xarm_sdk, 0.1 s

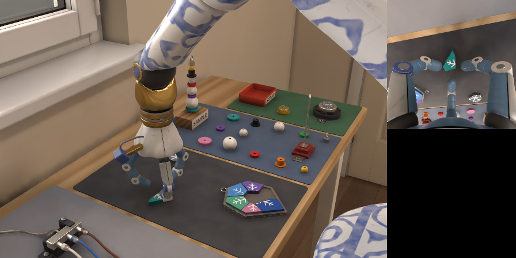R 553 1 807, 0 0 -100, 76 -64 0, 41, tips 0 -29 132, 25 14 132, -24 14 132. Base. Camera 114 586 1322, 47 -75 -47, -85 -52 -1
arm.set_servo_cartesian([552.8, 1.3, 806.5, -180.0, -0.1, 49.9])
arm.set_gripper_position(242)
arm.move_thumb(0.0, -28.6, 132.4)
arm.move_index(24.5, 13.9, 132.3)
arm.move_middle(-24.2, 14.1, 132.5)
base.move(0.0, 0.0, 0.0)

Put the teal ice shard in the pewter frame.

arm.set_servo_cartesian([551.9, 1.6, 797.3, -180.0, -0.1, 49.9])
arm.set_gripper_position(219)
arm.move_thumb(0.0, -25.6, 131.4)
arm.move_index(21.5, 11.9, 131.3)
arm.move_middle(-21.2, 12.1, 131.5)
